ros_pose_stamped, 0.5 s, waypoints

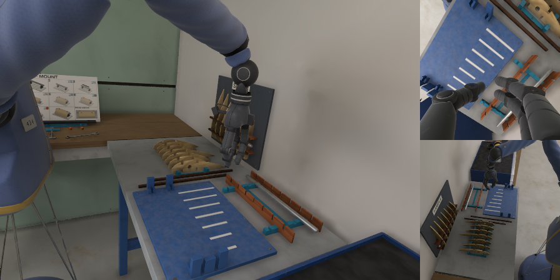R 757 -267 193, 0 1 -100, 72 69 1, 18, tips 0 -21 176, 15 19 178, -15 20 178. Base. Camera 438 -946 497, 32 89 -32, 95 -30 11
pose: {position: {x: 0.7575, y: -0.2673, z: 0.1928}, orientation: {x: -0.391, y: -0.920, z: -0.006, w: 0.002}}
gripper: {position: 0.0180}
thumb: {thumb_x: 0.0000, thumb_y: -0.0211, thumb_z: 0.1765}
index: {index_x: 0.0152, index_y: 0.0193, index_z: 0.1782}
middle: {middle_x: -0.0152, middle_y: 0.0196, middle_z: 0.1784}
base: {forward: 0.0000, left: 0.0000, turn_left: 0.000}

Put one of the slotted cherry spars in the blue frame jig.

pose: {position: {x: 0.8556, y: -0.2933, z: 0.1411}, orientation: {x: -0.616, y: -0.787, z: -0.019, w: -0.012}}
gripper: {position: 0.0179}
thumb: {thumb_x: 0.0000, thumb_y: -0.0203, thumb_z: 0.1764}
index: {index_x: 0.0152, index_y: 0.0195, index_z: 0.1781}
middle: {middle_x: -0.0152, middle_y: 0.0198, middle_z: 0.1783}
base: {forward: -0.0001, left: 0.0000, turn_left: 0.000}
